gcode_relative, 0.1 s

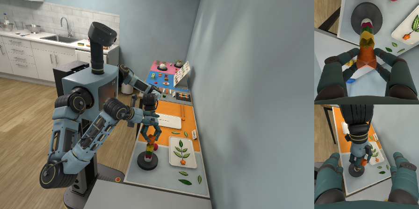R 371 -108 358, 32 74 -59, 93 -13 34, 112, tips 19 -66 131, 19 66 131, -19 66 131, -19 -66 131. L 411 -50 197, 28 -35 -90, 79 62 1, 29, tips 19 22 131, 19 -23 131, -19 -23 130, -19 22 131. Base. Camera 537 -728 827, -16 85 -51, 95 27 15

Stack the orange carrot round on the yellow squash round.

T2 G91 G1 X0.1 Y0.1 Z-6.7 A0.0 B0.0 C0.0 S13.9
